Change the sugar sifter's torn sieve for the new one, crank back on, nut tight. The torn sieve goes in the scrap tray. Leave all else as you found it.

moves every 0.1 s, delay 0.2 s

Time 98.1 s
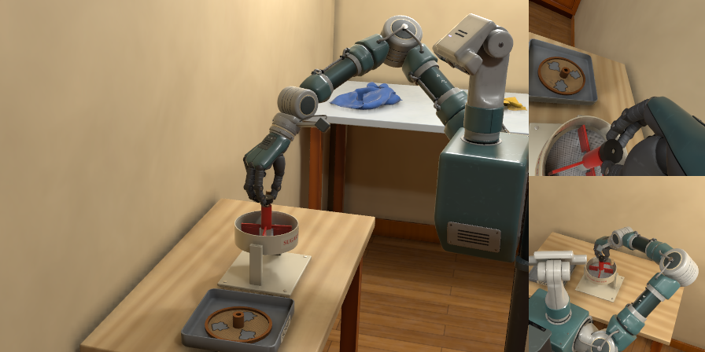C520 R505657645501600500419501442022t514528624i524565625m506565624r490542556l478541551e585576704

R502501500500529500500e505476439
R502501499501531500500e502487451
R502501499501537499500e499493456
R502501499501542499500e494498462
R502502498501547500500e486505476
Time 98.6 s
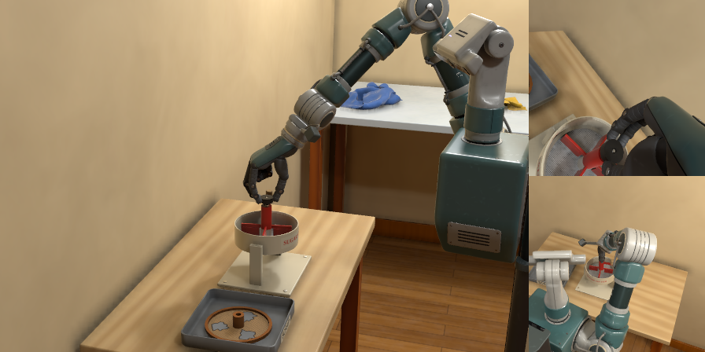C520 R505656645500600499400500498022t514528624i524566625m506565625r490543556l478542551e590556669

R502502498501553500500e476513491
R501501499501556499500e466521502
R501501499501557499500e459529508
R501501498501557499500e455536512
R502501498500557499500e454543514
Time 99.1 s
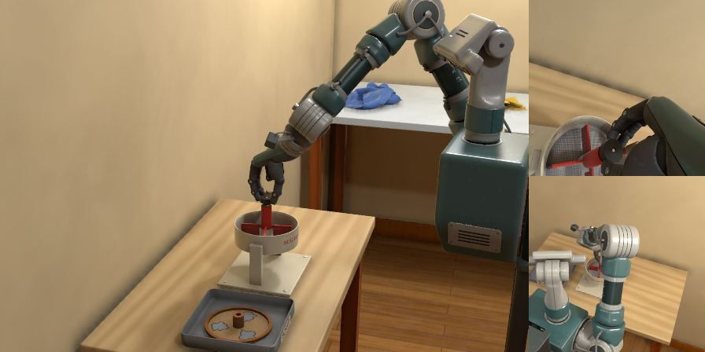C520 R505656645500600499433500574022t515528624i524566625m506565625r490543556l478542551e582559659

R501501499500557499500e455548517
R501501499500557499500e458553518
R502501499500549499500e466550517
R502501499500539499500t502514497i499491498e475544515
R502501499500524499500t501506499i499496499m500497499e485531511
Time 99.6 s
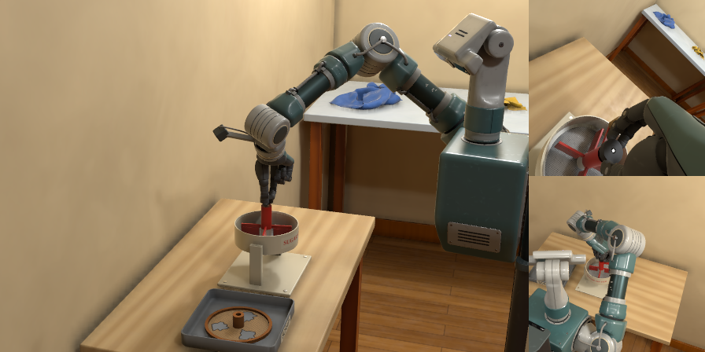C520 R505656645499600500527500596022t516528624i524566625m506565625r490543556l478542551e561580667

Rt499500500i500501500m500501500
Rt500499500i500502500m500502500e496509503
Ri500502500m500503500
Rt500498500i500502500m500503500
Rt500498499i500503500m500503500
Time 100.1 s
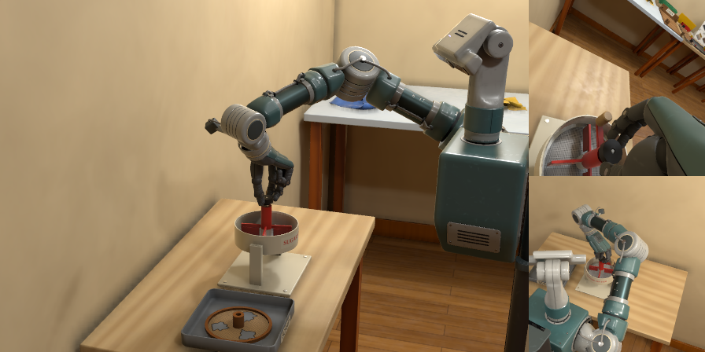C520 R505656645500600500560500580024t516526625i524566625m506565625r490543556l478542551e554592671

R501499500t500498499
R501499500500498500500i500501500r500499502l500499501
R501499500500487500500t500499500m500501500r500499504l501498503e499507509
R501499500500473500500r501497505l501498506e499511517
R500499500500459501500r500499506
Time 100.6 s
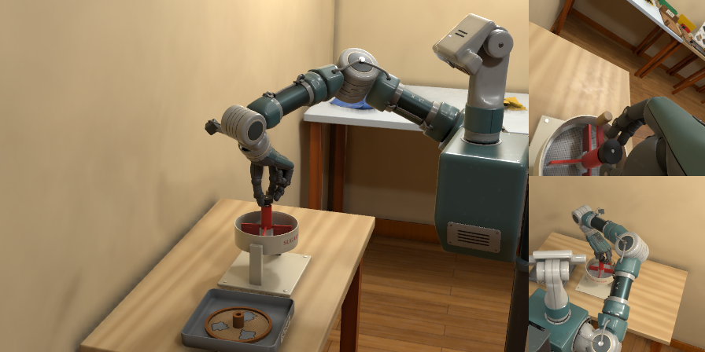C520 R505657645500600500559500581031t515524624i524570625m506569625r490542556l478542551e554593672

R500498500501449501500e515482518
R501499499501445501500r500501503l500500502e521475521
R502499499501444500500m500501500r500500502l500500502
R501500500500444500500r500500502
R500499500500444500500r500500502
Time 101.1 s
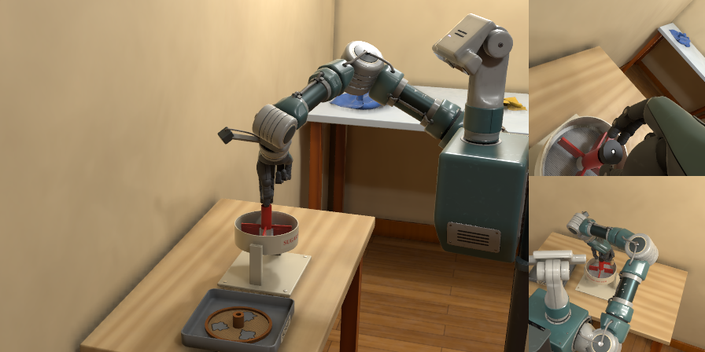C520 R505656645500600500491500600032t515523624i524570625m506570625r490540563l478540557e559589681

R501499500500444500500
R501499499500443500500r500500501
R501500499500443501500e527521547
R500500499500445501500
R500499499500448500500
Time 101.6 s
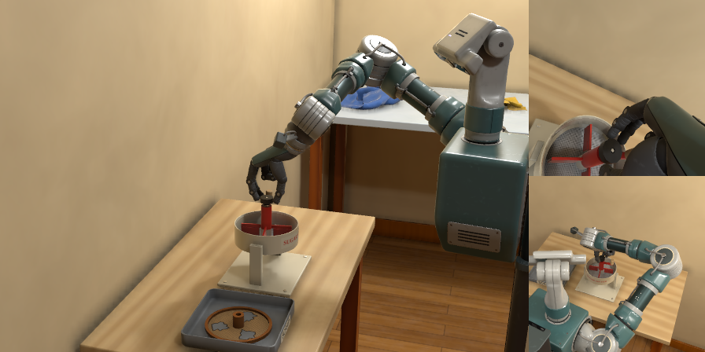C520 R505656645501600500411500546032t515523624i524570625m506571625r490541566l478540559e570591703

R500499499500451500500e516526526
R499500500499454500500
R499500499499455500500
R499500499500455500500e493544509
R499500499500453500500
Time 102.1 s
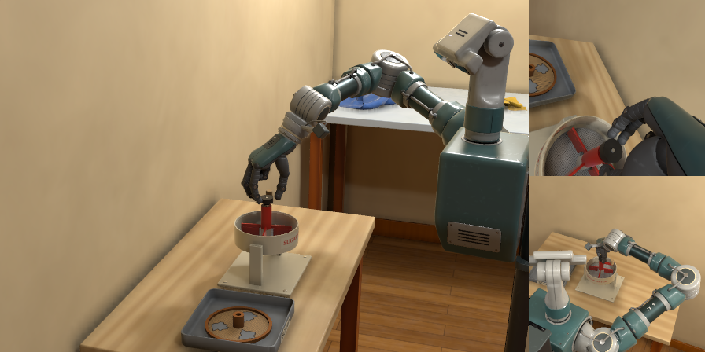C520 R505656645500600501409501458032t515523624i524570625m506571625r490540566l478540559e580603719

R500501500500451500500
R500500499500448501500
R501500498501445501500
R501500498501444500500
R500500497501443500500e464505459
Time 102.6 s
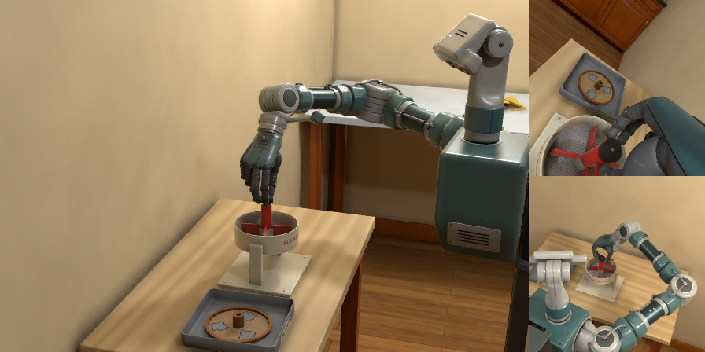C520 R505656645500600500462500407032t515523624i524570625m506571625r490540566l478540559e572622718

R500501498501443500500
R501500498501443500500e469486452
R502500498501449500500e477476457
R501499498502455501500e483471461
R501500499502459501500t500502500i500497500m500498500e491463464
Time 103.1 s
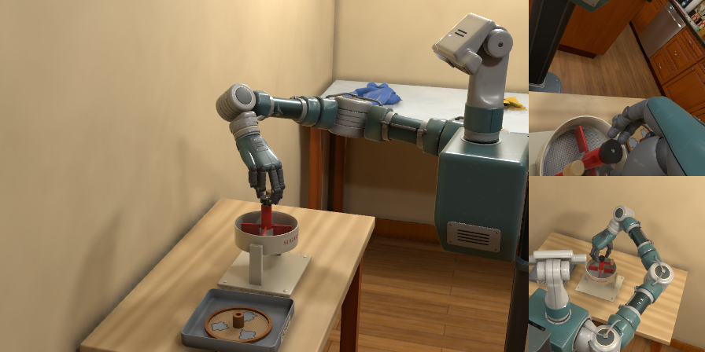C520 R505657645501600499565499424032t515523624i524570625m506571625r490540566l478540559e555624698

R501501499501463501500t500504500i500495500m500496500e495456464
R501500500501470501500i500495500e498459467
R501499500501482500500t500499500m500496500
R500499499500496500500t500503500m500499500
R500500500500512500500t500510498i499495499m500497499r500500498l501500499
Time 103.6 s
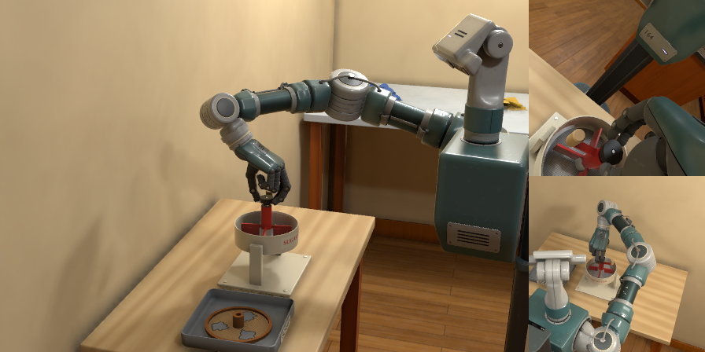C520 R505657645500600500598500478027t516525624i524567625m506568625r490540566l478540559e551605681

R500500500500527500500t501513497i499494498m500497498r500500497l501500497
R501500500500541500500t501506498i499496498m500499499
R501500499500551500500t502507498i499495498m500498499r500500497e516510543
R501499500500556500500t502509498i499494498m500497499r500500497l501500498e521521553
R501499500499557500500t502511498i499493499m500496499l501501498
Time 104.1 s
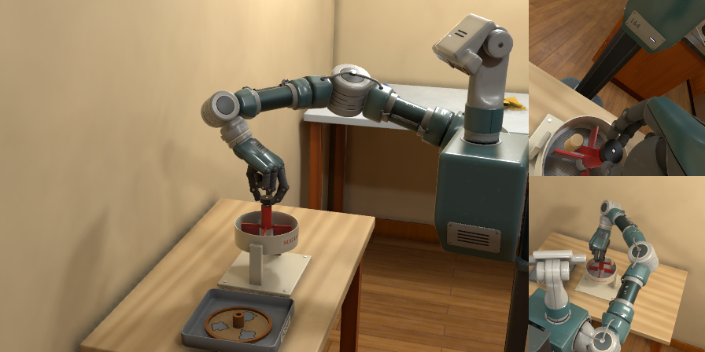C520 R505656645500600501590500456023t515527624i524566625m506566624r490540563l479540557e553604685

R501499500499557501500t503513497i499492498m500495499r500500497l500500498
R501498499499556501500t503514496i498491497m500494498l500500498
R501499499500556501500t503514496i498490497m500493498r500501497l500500498e538481532
R501499499500556501500t503516495i498489497m499492497l500501498
R501499499500554501500r500501498e534459509
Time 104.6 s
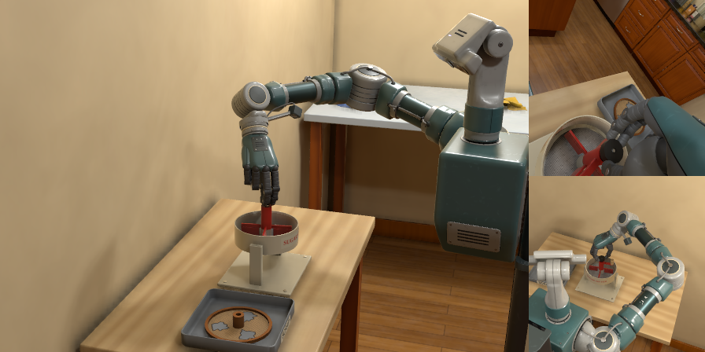C520 R505657645501600501513501401022t515528624i524565625m506566624r490540560l479540554e568608710

R501499499499552501500r500501498l500501499
R501499498500549501500e524436474
R501500497500546500500e519427451
R501500497500543500500t503516496r499501499l500501499
R501500498500539500500
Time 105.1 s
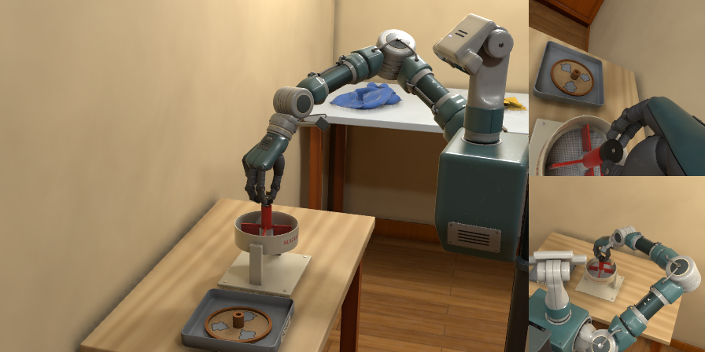C520 R505657645501600500428501431022t515528624i524565625m505565624r490542556l478541552e583585711

R502500499501535500500
R502500499501535500500e506467418
R502501499501538500500e502481431
R502501499501542500500e497493451
R502501499501546499500e490503471
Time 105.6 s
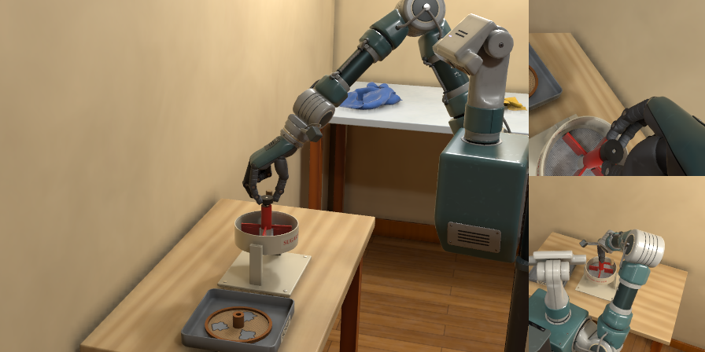C520 R505657645500600499401500486022t514528624i524565625m505565624r490542556l478542551e589557673

R501501499501551499500e480511488
R501501499501555499500e469519500
R501501498501556500500e461526507
R501501498500556500500e456533511
R501501499500556499500e454540514
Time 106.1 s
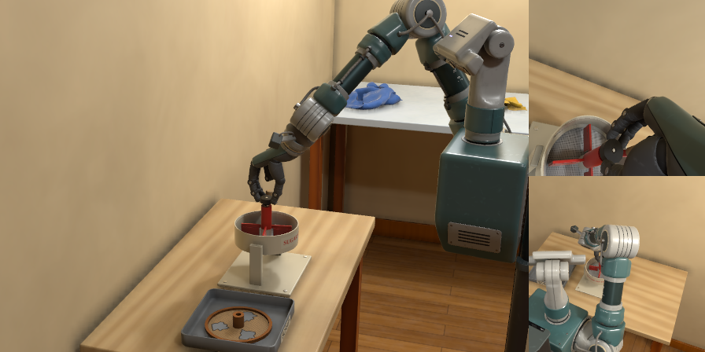C520 R505656645500600499428500569022t516528624i524565625m505565624r490542556l478542551e583558659

R501501499500557499500e454547516
R501501499500557499500e457553517
R502501499500551499500e464552517
R502501499500541499500e473546515
R502501499500528499500t501508498i499494499m500497499e482535512
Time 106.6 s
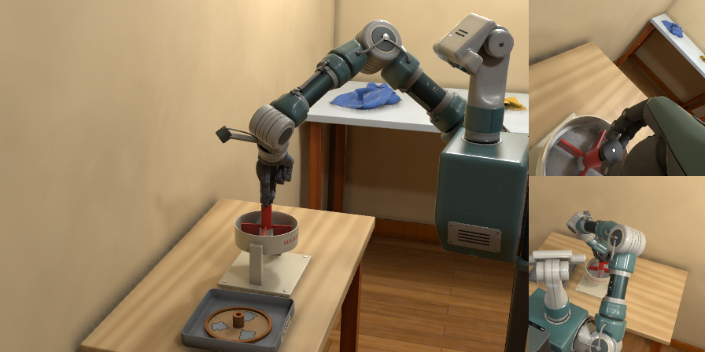C520 R505656645499600500519500598022t516528624i524565625m505565624r490542556l478542551e562578667

R502501500500514499500t499500500i500500501m500501500
Rt500499500i500501500e495512505
Rt500499500i500502500m500502500
R501501499t500499500i500503499m500503500
Rt500499499
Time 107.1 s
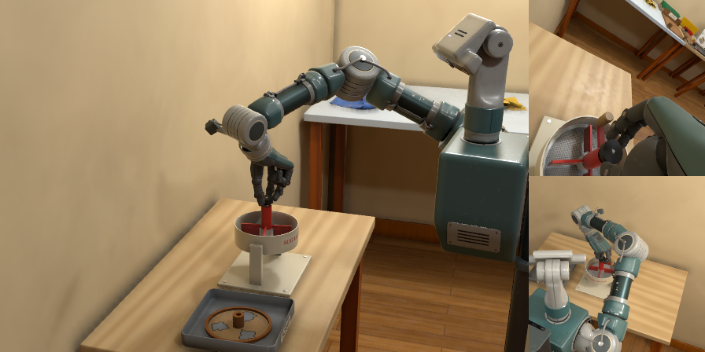C520 R505656645500600501558499582025t515526624i524566626m505565624r490542556l478542551e554592672

Ri500502500
Rt500499500
hold
R500500499i500501500r500499502l500499501
Rm501501501r500498506l501497503
Rm501502501r500499505l501498506
Rr500499503l501499503
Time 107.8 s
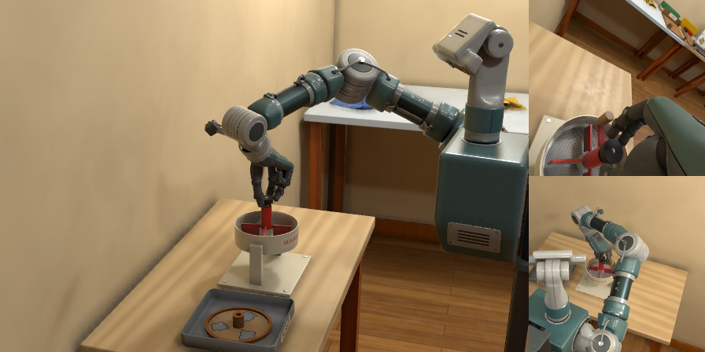C520 R505657645500600501558499582030t515524624i524570626m505568624r490542557l478542551e554593672

Ri499500500r500500502l500500502
R501499499500498500500r500500502l500500502
R501499499500488500500r500500502e499507509
R501498500499476500500r500500502e500510518
R501498501499461501500r500500502l500500502
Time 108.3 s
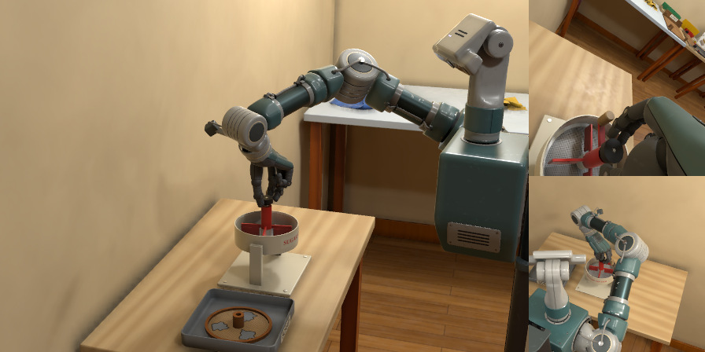C520 R505657645500600501556499583031t515524624i524570625m506570625r490541562l478540556e554593672

R501498500500451501500r500500502e517477516
R502499499501445501500r500500502e524467515
R502499499501445500500l501500501
R501499500500445500500
R500499500500445500500
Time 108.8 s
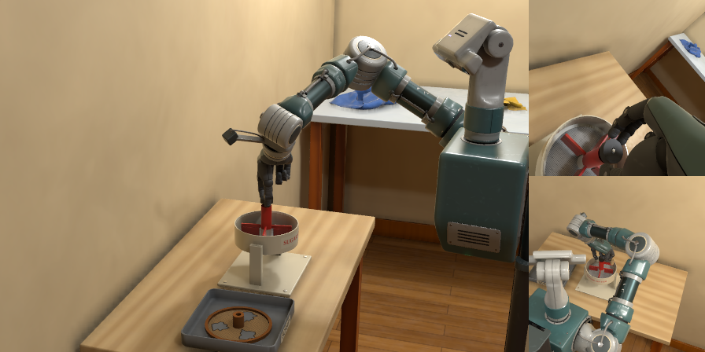C520 R505656645500600500481500598031t515524624i523570625m506570625r490541565l478540559e559588680

R501499500500444501500
R501499499500444501500
R501499499500445501500e526519547
R500500499500445501500
R500500499500448501500
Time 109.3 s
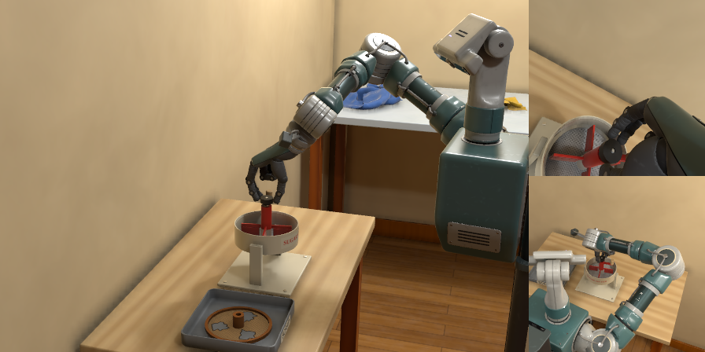C520 R505656645500600500408500538031t515524624i523570625m506570625r490541566l479540559e571589702

R499500500500452500500e516526527
R499499500500454500500
R499499499500455500500
R499500499500455501500e492547511
R499500499500453501500e482563504
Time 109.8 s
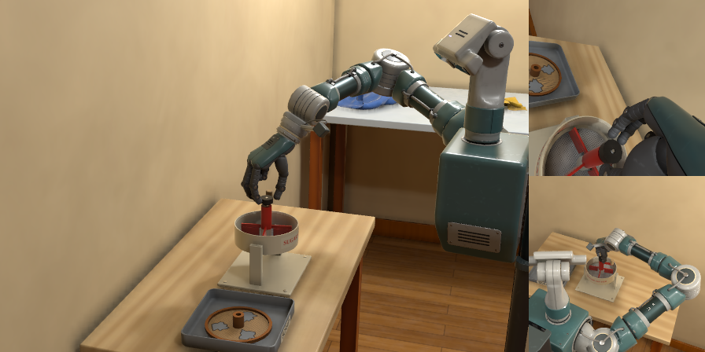C520 R505656645500600500412500453031t515524624i523570625m506570625r490541566l479540559e580601718

R500501500500451500500e477558494
R500501500501448500500
R501500498501445501500
R501500497501444501500
R501500497501444500500e466498461
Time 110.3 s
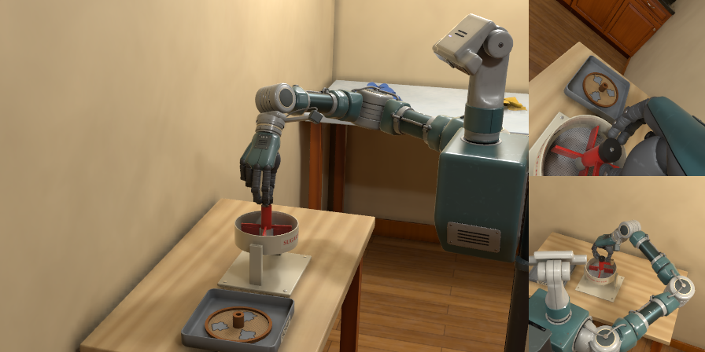C520 R505656645500600500478500402031t515524624i523570625m506570625r490541566l479540559e572625718

R500500498501444500500
R501500498501444500500e471481455
R501501498501447500500e478474457
R501500499502451501500e484467460
R501501499502456501500t500505500i500495500m500495500e489461461
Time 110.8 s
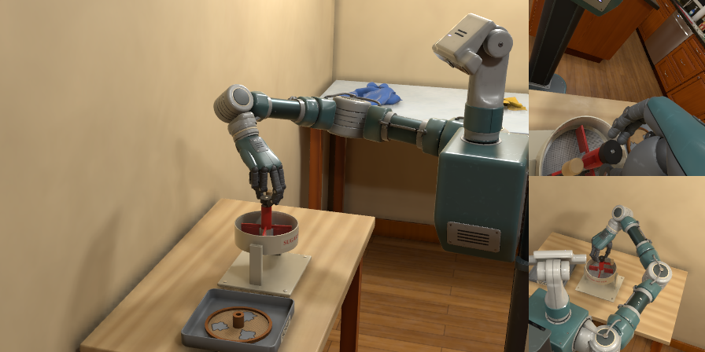C520 R505657644501600499570499428031t515524624i523570625m506570625r490541566l479540559e556625699

R501501499501462501500e494456463
R500500499501474500500t500501500i500495500m500495500e498466470
R501499499500487500500t500502499i500500499m500500499
R501500499500503500500t500509498i500497499m500498499r500500498l500500498
R501500500500518500500t501517496i499493498m500495498r500500497e503509514
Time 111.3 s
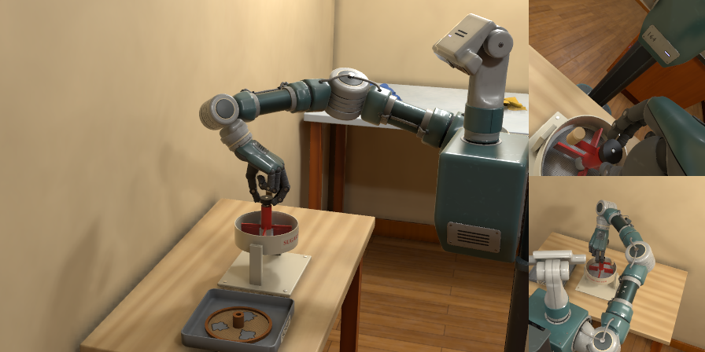C520 R505657644500600500599500483026t516525625i524566626m506566625r490541566l479540559e551606681

R501500500500532500500t501518495i499492498m500494498l501500497
R501500500500545500500t503518495i499491498m500492498r500500497
R501499500500553500500t504518495i499490497m499492497r500500497l501501498e520509545
R501499500499556500500l500500498e525512550
R501499500499556500500r500500497l500500498
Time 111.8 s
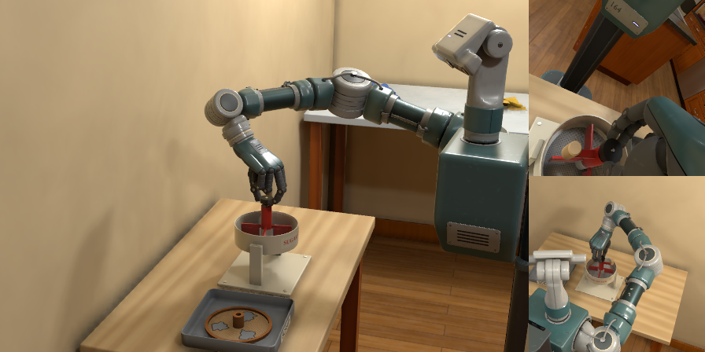C520 R505657644500600501579500439022t514528624i524566625m506565625r490540562l479540556e554607689

R502499500499556500500t505518495l500500498e535493543
R502499500499556500500
R502498499499556500500r500501497l500501498e538474527
R502499499499555500500
R502499498500553501500e532453502
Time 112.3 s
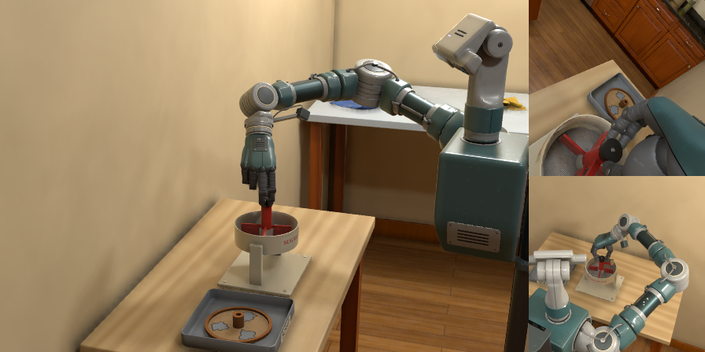C520 R504657645501600500494500400021t514528624i524566625m505564624r490540559l479540553e569606711

R502499497500551501500t506517495r500501499l500501499
R502499496499549500500e522430461
R502500496499546500500e518424436
R502500496500540500500r500501499e514431421
R502500496500534500500e510447416
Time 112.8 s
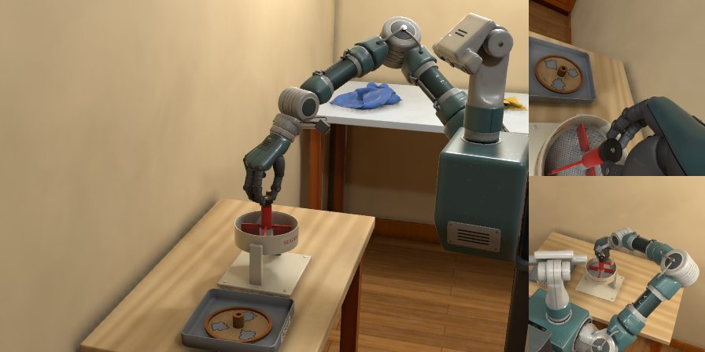C520 R505657645501600500418500443021t514528624i524566625m505564624r490542556l478542551e584581708

R502500497500530500500e507465424
R502500497500531500500e504479439
R502501497500535500500e501488449
R502501497500540500500e497495459
R501501496500545500500i498489497e490502473
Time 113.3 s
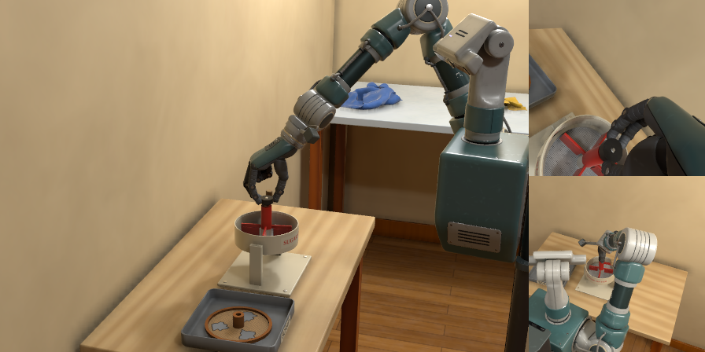C520 R505657646501600500400501499021t514529624i524566625m505564624r490543556l478542551e589556671

R501501496500550500500e480510489
R500501496500554500500e470518501
R500501496500556500500e462526508
R500501496500556500500e458533511
R500501497500555499500e455540514
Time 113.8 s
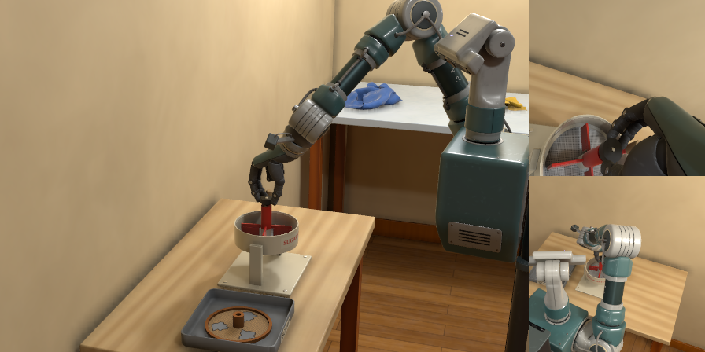C520 R505657645500600500433500575021t515529624i524566625m505564624r490543556l478542551e583558660

R499501497500555499500e455547516
R499501498500556499500e457553517
R500500498500551500500e464552516
R500500499500542500500e473545515
R500500499500528500500t503509498i499494499m500497499e483534512
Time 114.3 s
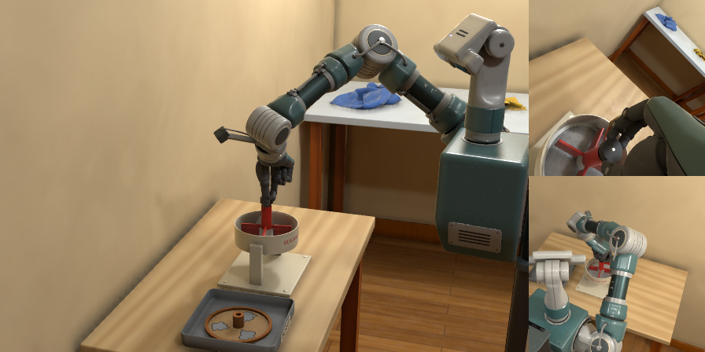C520 R505657645500600500524500597021t515529624i524566625m505564624r490543556l478542551e562578667

R500501500500514500500t499500500i500499500m500499500
Rt500499500i500501500m500501500e496511505
Rt500499500i500502500m500502500
Rt501499500i500503500m500503500
Rt501498500i500503500m500503500
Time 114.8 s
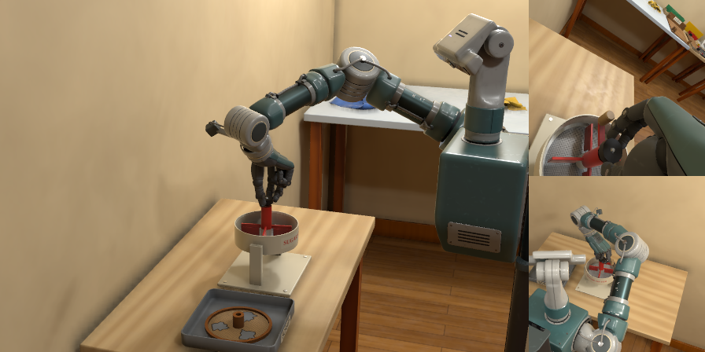C520 R505657644500600500554500584024t514526624i524567625m505564624r490543556l478542551e554592672

Ri500501500
R501498499500494500500e499504505
R501497500500482500500t500499500m500501500r500499502l500499502e499510514
R501497500500467500500t500499500m501502501r500499504l501498503e502509521
R501498499500455501500i500501500r500497505l501498506e512488518
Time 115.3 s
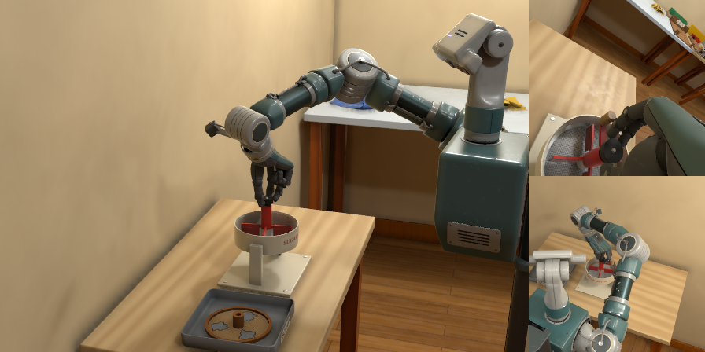C520 R505657645500600500552500585029t515525624i524570625m505568624r490543556l478542551e554593673

R502499499500447501500r500499506e521471516
R502499499501444501500m500501500l500500503
R501499500501444500500m500501500r500501503l500500502
R500499500500445500500r500500502l500500502
R501499500500445500500r500500502
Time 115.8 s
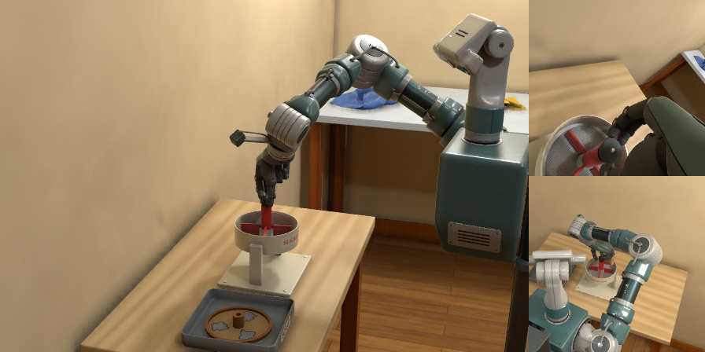C520 R505656645500600500467500594031t515524624i524570625m506570625r490540563l479540557e561587683

R501500499500444501500
R501500499500444501500e527518547
R501499500500444501500r500500501
R500499499500446501500
R500500499500450500500e517526529
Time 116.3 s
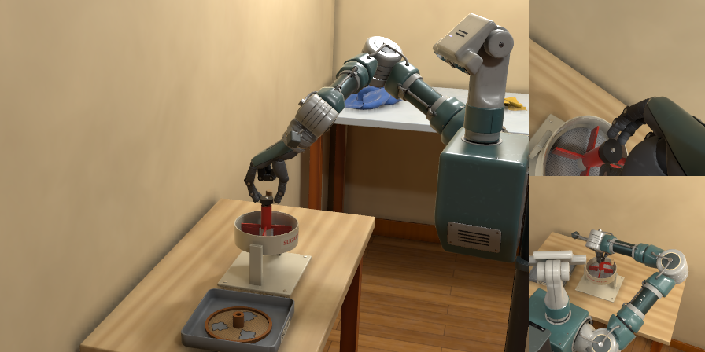C520 R505656645500600500403500524031t515524624i524570625m506570625r490541565l479540559e572592706

R499500499500453500500
R499499499500455500500
R499499500500455500500e497539512
R499500500500454500500e488547505
R500501500500452500500
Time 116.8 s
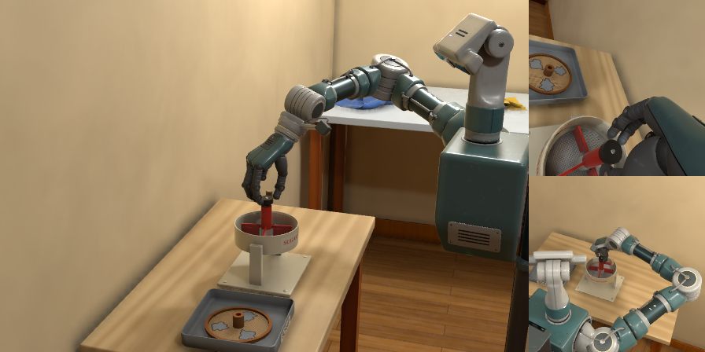C520 R505656645500600501418501442032t515524624i524570625m506570625r490540566l479540559e580605720

R500501499500449500500
R500500498500446501500
R500500498500444501500
R501500498501443501500e466507463
R501500498501443501500
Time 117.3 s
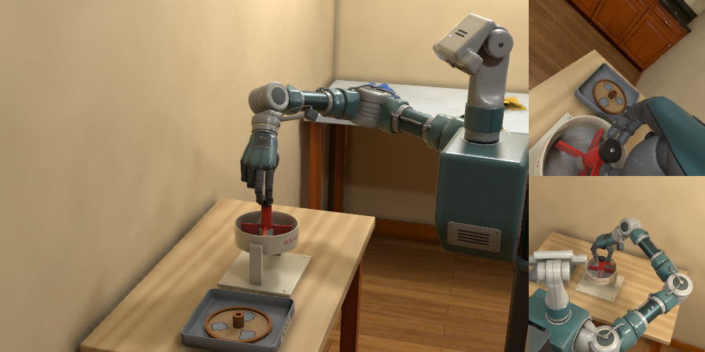C520 R505656645500600500494500400032t515524624i524570625m506570625r490540566l479540559e570623716

R501500498501443501500e467492453
R501501498502446500500e475479455
R501500498502452500500e480473458
R501500498502456501500t500501500i499499500m500499500e487464461
R501501499501461501500t500505500i499495500m500495500e493457463
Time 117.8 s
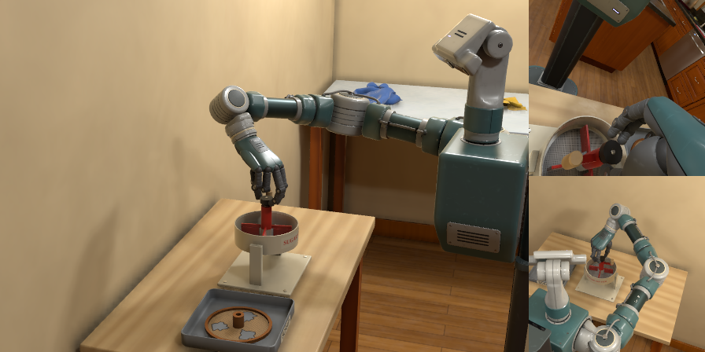C520 R505657645500600499579499439032t515524624i524570625m506570625r490540566l479540559e554622696

R500501499501466501500e498457464
R500501500501477500500t500499500i500495500m500495500e500472473
Ri500495500m500495500
R501500500500506500500t500510498i500495499m500497499r500500499e500505504
R501500500500521500500t502525492i499489496m500490495r500500497l500500498
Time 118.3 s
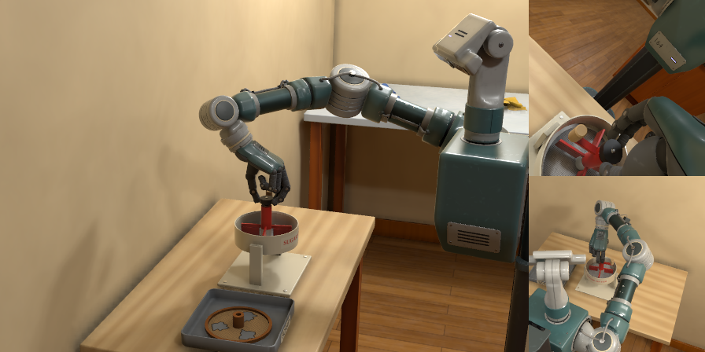C520 R505657645500600500600500490026t516525625i524566626m506566625r490540566l479540559e551603679

R500500500500537500500t503536487i498484494m499486493
R501500499500550500500m499485493r500500497l501500497
R501499500500556500500t506535485i497482493m499484492r500500497e520516551
R501499500499558500500m500483492l501501498e524521555
R501499499499558500500t507535484i496482493r499500497l500500498
